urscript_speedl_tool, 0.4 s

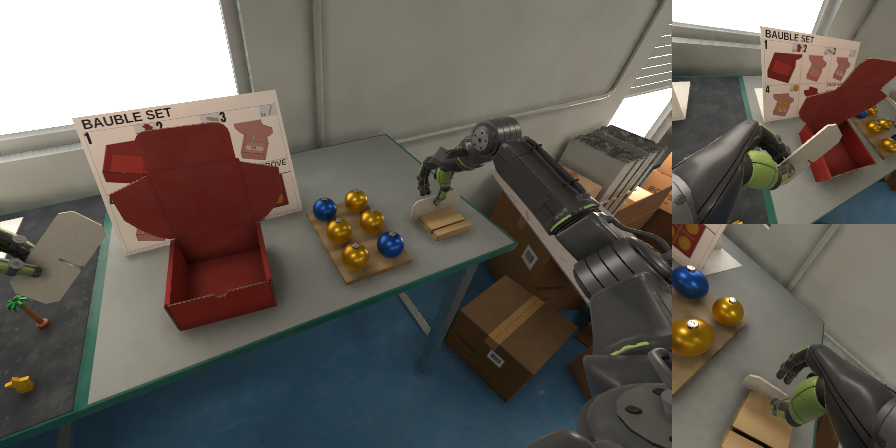R 232 461 615, 0 100 -1, -40 1 92, 28, tips 15 25 124, 23 68 125, 6 68 125, -10 40 66, -22 39 59. L -428 342 289, 73 68 4, 29 -26 -92, 0, tips 16 -40 125, 23 -54 125, 6 -52 126, -10 -43 56, -22 -42 51. Base. Camera 532, 0 67 74, 100 0 0

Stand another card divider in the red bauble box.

speedl(in_tool([0.001, 0.001, 0.037, 0.00, 0.00, 0.00]), a=5) # right
rq_move(182) # right
set_thumb([0.000, 0.000, 0.000]) # right
set_index([0.000, 0.000, 0.000]) # right
set_middle([0.000, 0.000, 0.000]) # right
set_ring([0.000, 0.000, 0.000]) # right
set_little([0.000, 0.000, 0.000]) # right
speedl(in_tool([0.000, 0.000, 0.000, 0.00, 0.00, 0.00]), a=5) # left
rq_move(255) # left
set_thumb([0.000, 0.000, 0.000]) # left
set_index([0.000, 0.000, 0.000]) # left
set_middle([0.000, 0.000, 0.000]) # left
set_ring([0.000, 0.000, 0.000]) # left
set_little([0.000, 0.000, 0.000]) # left
set_base([0.000, 0.000, 0.000])
